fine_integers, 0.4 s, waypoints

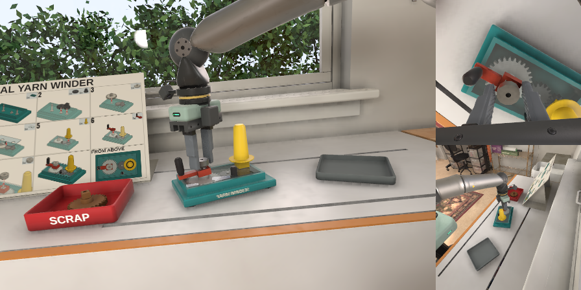R 453 430 71, 0 0 -100, 80 -60 0, 35. Camera -106 393 242, 97 0 -24, -2 -100 -9
45336,43013,7055,28103,13992,52,3487

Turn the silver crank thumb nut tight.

45326,43019,7062,28096,14004,53,0
